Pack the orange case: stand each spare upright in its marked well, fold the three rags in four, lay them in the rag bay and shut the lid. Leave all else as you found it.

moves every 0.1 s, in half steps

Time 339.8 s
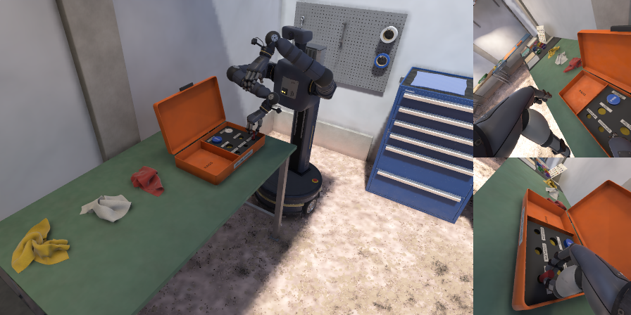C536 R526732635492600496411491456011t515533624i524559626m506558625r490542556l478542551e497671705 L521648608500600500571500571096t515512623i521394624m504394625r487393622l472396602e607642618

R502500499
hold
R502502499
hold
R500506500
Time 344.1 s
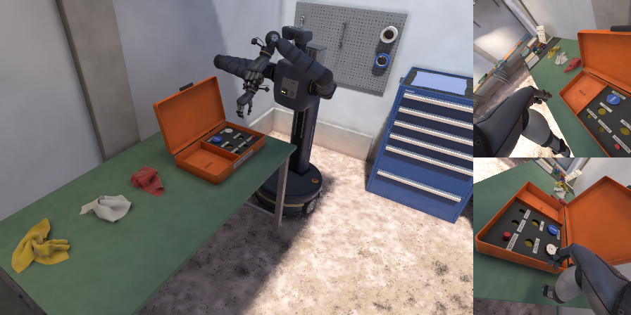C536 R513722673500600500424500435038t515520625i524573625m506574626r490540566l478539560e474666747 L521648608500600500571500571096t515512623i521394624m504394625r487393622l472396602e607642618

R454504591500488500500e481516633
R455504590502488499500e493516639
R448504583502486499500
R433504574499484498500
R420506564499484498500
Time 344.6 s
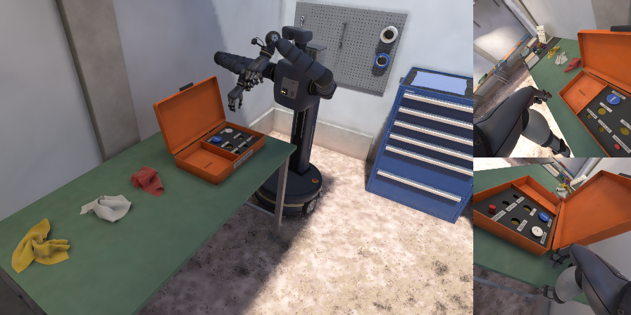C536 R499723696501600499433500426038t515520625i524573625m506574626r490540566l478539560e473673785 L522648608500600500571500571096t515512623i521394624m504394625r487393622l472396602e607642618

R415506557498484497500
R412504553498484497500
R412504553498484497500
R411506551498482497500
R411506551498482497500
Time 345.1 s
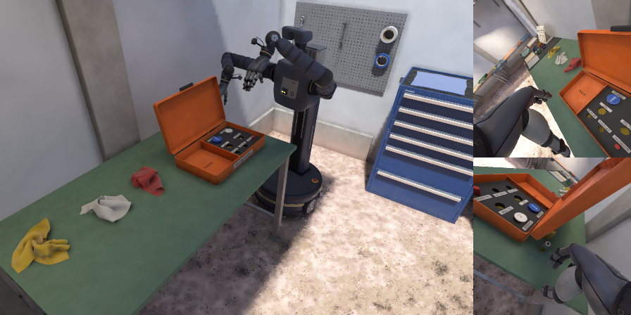C536 R475724710504600497445500417038t515520625i524573625m506574626r490540566l478539560e486683813 L522648609500600500571500571096t515512623i521394624m504394625r487393622l472396602e607642618

R410506531498484497500
R412506497499486498500
R415510465500488500500
R419510444501490502500e458480436
R424510434501492502500
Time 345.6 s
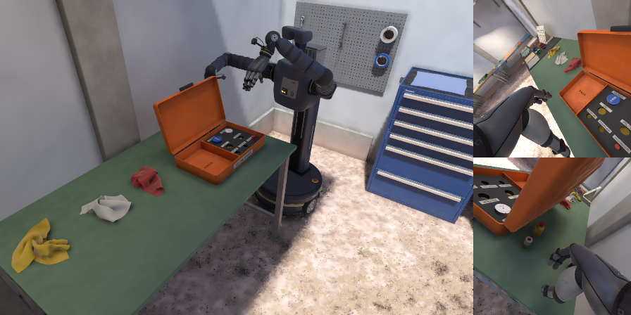C536 R452727708507600497456501410038t515520625i524573625m506574626r490540566l478539560e482682808 L521648609500600500571500571096t515512623i521394624m504394625r487393622l472396602e607642618

R432506434500492503500
R443510435
R455512439498498501500
R469516446
R476516455
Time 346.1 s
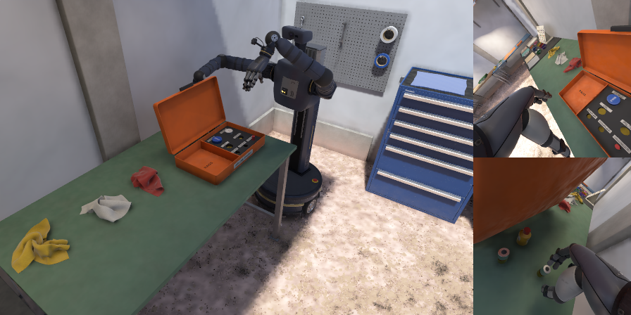C536 R438730692507600497459500409038t515520625i524573625m506574626r490540566l478539560e474680789 L521648608500600500571500571096t515512623i521394624m504394625r487393622l472396602e607642618

R484520469e489498463
R491526482
R495530494
R499534498
R500530500
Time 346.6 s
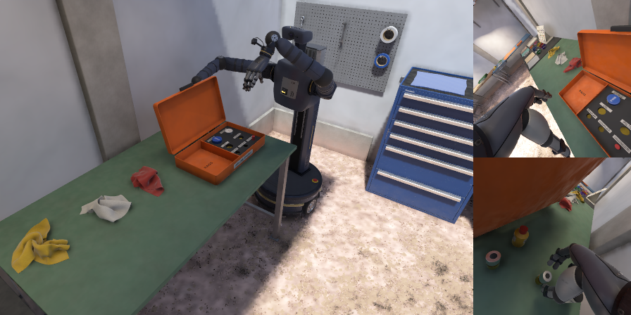C536 R435737687507600497459500409038t515520625i524573625m506574626r490540566l478539560e472682784 L521648609500600500571500571096t515512623i521394624m504394625r487393622l472396602e607642619

R500524500
R500514500
hold
hold
hold
Rt500506500i500495500m500494500
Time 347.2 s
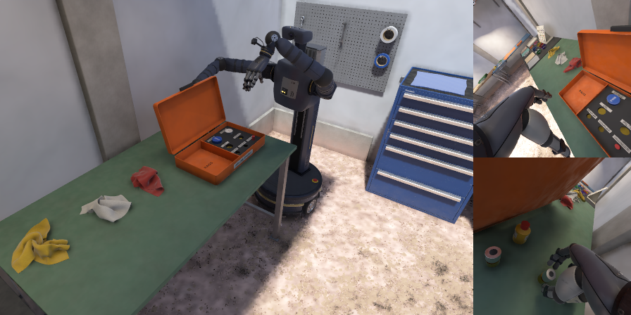C536 R435740687507600497459500409038t515520625i524573625m506573626r490540566l478539560e472683783 L521648609500600500571500571096t515512623i521394624m504394625r487393622l472396602e607642619

hold
Rt500506500i500495500m500494500
Rt500505500i500495500m500494499
Rt500505500i500495500m500494500
Rt500505500i500495500m500494500
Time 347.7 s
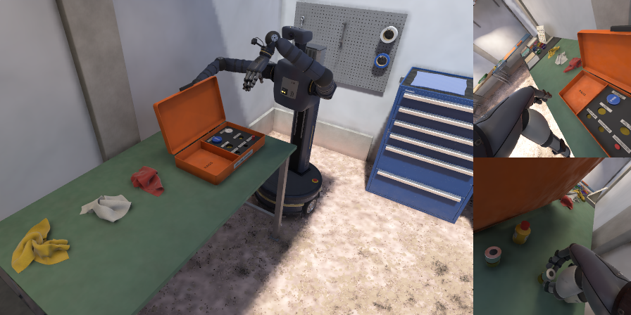C536 R435740687507600497459500409020t515529625i524564625m506563626r490540566l478539560e472683784 L521648609500600500571500571096t515512623i521394624m504394625r487393622l472396602e607642619

Rt500500499i500495500m500495500
Ri500494500m500500499
Rt501506499i499499500m500498499
Rt501512498i499499499m500496499r500501498l501501498
Rt501512498m500495499r500500497
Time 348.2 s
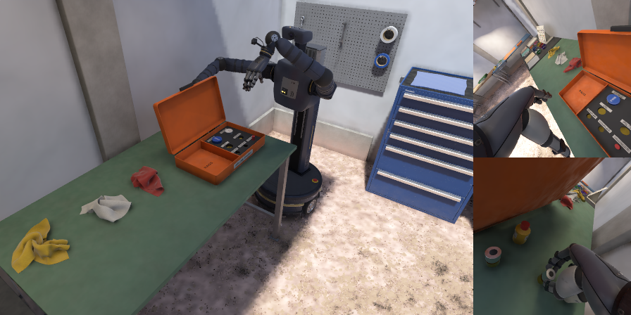C536 R435740687507600497459500409018t515530624i524563626m506562626r490540565l479539559e472683784 L521648609500600500571500571096t515512623i521394624m504394625r487393622l472396602e607642619

Ri499496499m500495498r500500497l501500497
Rt500509498r500500497l501500497
Rr500500497
Ri499496498r500500497l500500498
Rr500500497l500500498
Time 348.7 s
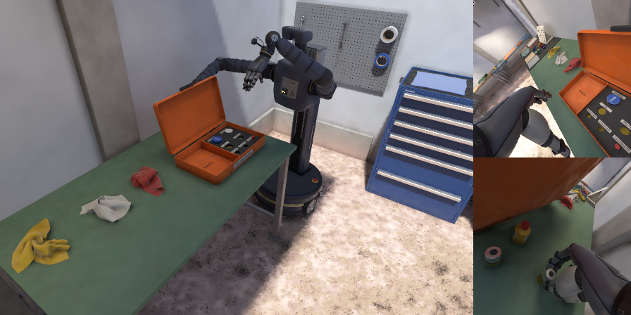C536 R435740687507600497459500409017t515530625i523563625m506562626r490540560l479540555e472683784 L521648609500600500571500571096t515512623i521394624m504394625r487393622l472396602e607642619

Rt501510497l500500498
Ri500496499m500495498r500501497l500501498
Rl500501498
R500490500t500510497m499494497
R501476502r499501499l500501499
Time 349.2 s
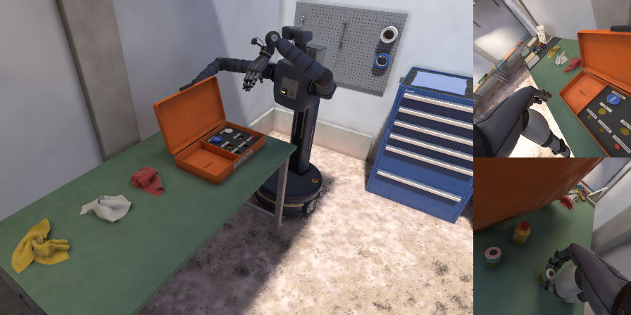C536 R435739687507600497459500409017t515530624i524563625m506561625r490541557l479541552e472683784 L521648608500600500571500571096t515512623i521394624m504394625r487393622l472396602e607642619

R502460503t500511497i499495498
R509450511i499495499m500494498r500501499l500501499
R524452532t500512497r500502499
R541462557
R552474574i499494498m500493497e530494578
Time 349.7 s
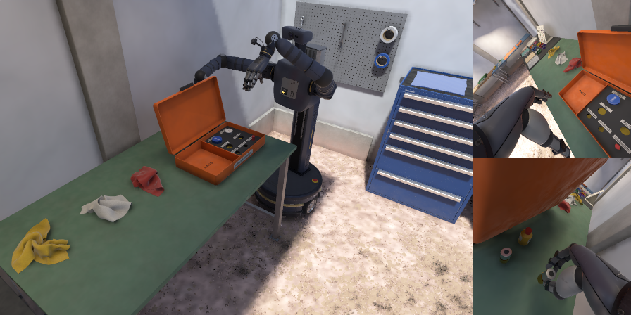C536 R441728696506600497459500409017t515530624i524563626m506562626r490543556l478542551e475680792 L521648608500600500571500571096t515512623i521394624m504394625r487393622l472396602e607642619

R560478578
R573480565502506499500
R583480549502512499500
R590480542502514499500
R592480535500514500500
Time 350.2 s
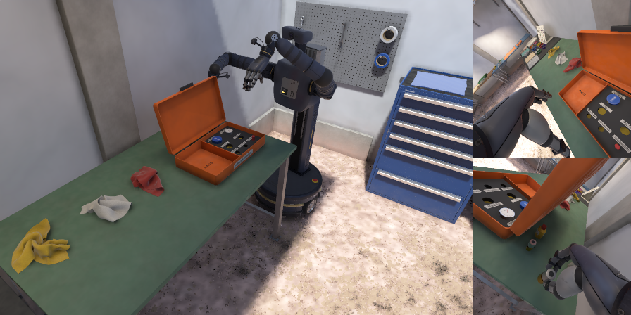C536 R462723711506600497452500413017t515530624i524562625m506561625r490543556l478542551e485682811 L521648608500600500571500571096t515512623i521394624m504394625r487393622l472396602e607642619

R593482512500516500500
R591486488502516499500
R589490462500514497500
R585490447502512499500
R583492441502512499500e454462417
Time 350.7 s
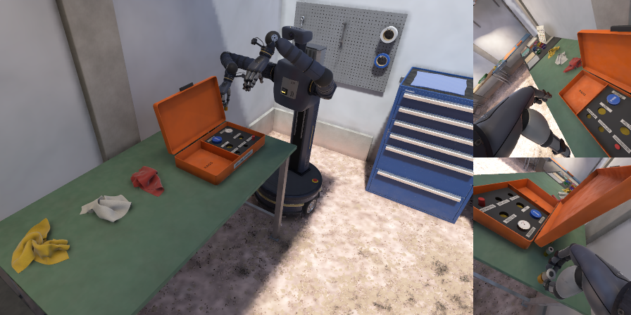C536 R483720705505600496441500419017t515530624i524562625m506561625r490543556l478542551e482680807 L521648609500600500571500571096t515512623i521394624m504394625r487393622l472396602e607642619

R582492442500514500500e457454402
R582490442500514500500
R580492441499514498500
R569492429499514498500
R555494420500512500500
